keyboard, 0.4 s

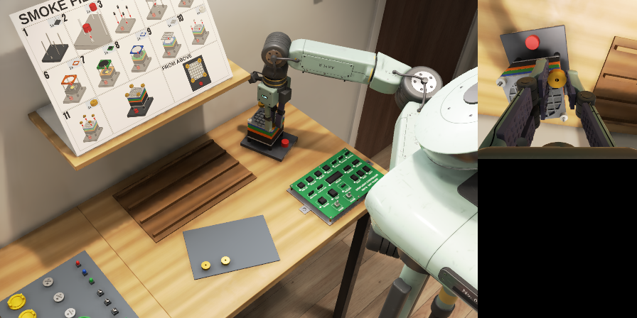R 100 1042 1164, 0 100 -1, -62 0 -78, 20. Base. Camera 1164, 0 71 70, 100 -1 0

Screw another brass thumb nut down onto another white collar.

> e47 x9
